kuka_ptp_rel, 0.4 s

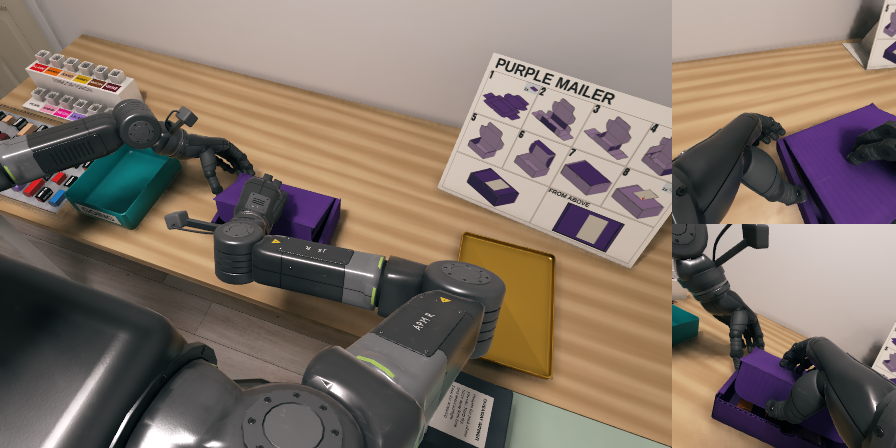R joints 54 23 -96 114 -9 -76 106, 411 47 104, 32 31 -89, 94 3 35, 54, tips 17 12 125, 21 79 125, 5 83 125, -12 84 121, -27 84 110. L joints 39 42 -55 90 66 -49 44, 482 126 66, -24 -57 -79, -97 8 24, 84, tips 16 3 124, 21 -96 125, 4 -96 125, -12 -97 122, -27 -96 107. Torso joints 374. Base. Camera 9 -253 754, 54 18 -83, 33 -94 2

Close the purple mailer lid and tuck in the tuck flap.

R: PTP_REL {A1 -1.24, A2 0.04, A3 -0.78, A4 -0.60, A5 -2.90, A6 0.30, A7 0.88}
R: GRIP(45.1)
R: SET_thumb({thumb_x -0.4, thumb_y 2.7, thumb_z -0.1})
R: SET_index({index_x -1.0, index_y -3.0, index_z 1.0})
R: SET_middle({middle_x 0.1, middle_y 1.2, middle_z 0.0})
R: SET_ring({ring_x 0.0, ring_y -5.3, ring_z 0.0})
R: SET_little({little_x 0.0, little_y -3.7, little_z 0.0})
L: GRIP(69.3)
